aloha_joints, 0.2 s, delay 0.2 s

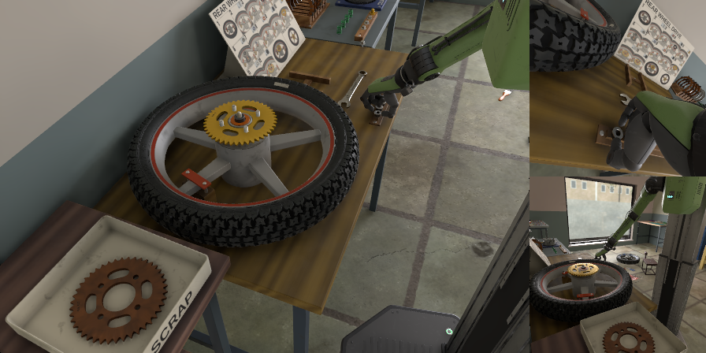R joints -37 44 77 -16 65, 219 -518 18, -2 -4 -100, 86 -51 0, 13, tips 17 27 106, 17 67 108, 6 44 74, -10 40 66. Torso joints 896. Base. Camera 287 535 777, 19 -69 -70, -98 -21 -6
[-0.641, 0.776, 1.349, -0.274, 1.129, 0.14, 0.017, 0.027, 0.106, 0.017, 0.067, 0.108, 0.006, 0.044, 0.074, -0.010, 0.040, 0.066, 0.896, 0.000, 0.000, 0.000]

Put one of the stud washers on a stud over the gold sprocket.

[-0.641, 0.776, 1.348, -0.273, 1.129, 0.06, 0.017, 0.032, 0.106, 0.017, 0.062, 0.108, 0.006, 0.044, 0.074, -0.010, 0.040, 0.066, 0.896, 0.000, 0.000, 0.000]
